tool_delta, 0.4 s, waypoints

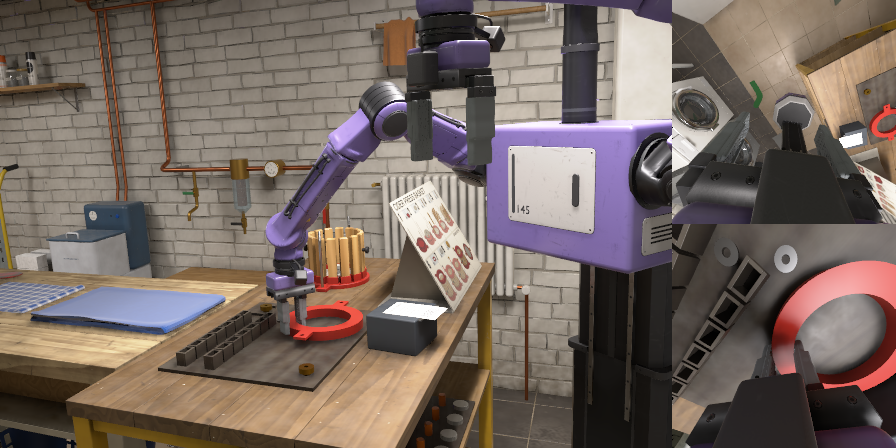R -121 463 1266, -1 100 -1, 86 1 50, 28. L 131 58 721, 0 100 0, -49 0 87, 94. Base. Camera 494, -1 19 98, 100 6 0

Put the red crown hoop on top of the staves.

R558517346499500500472 L499499500 B500500500
